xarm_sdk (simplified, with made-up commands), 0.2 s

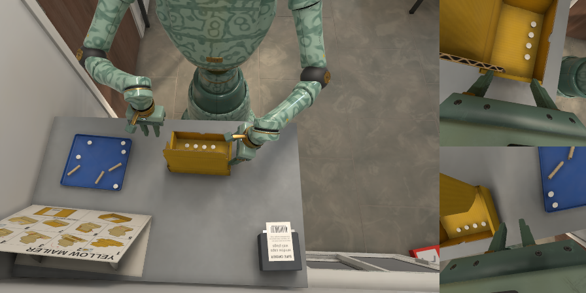R 428 -196 115, 18 0 -98, -3 -100 -1, 27. L 463 82 77, 0 -44 -90, -100 1 0, 79. Base. Camera 833 68 1029, -37 -3 -93, -6 100 -1
right.set_servo_cartesian([428.1, -196.0, 115.1, -179.7, -10.6, -1.6])
right.set_gripper_position(210)
left.set_servo_cartesian([462.9, 81.6, 76.6, -179.8, -26.0, -90.8])
left.set_gripper_position(609)
base.move(0.0, 0.0, 0.0)

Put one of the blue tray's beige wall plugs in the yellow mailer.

right.set_servo_cartesian([457.5, -239.8, 108.8, -180.2, -10.1, -5.5])
left.set_servo_cartesian([461.8, 81.2, 65.8, -180.6, -25.2, -90.3])
left.set_gripper_position(610)
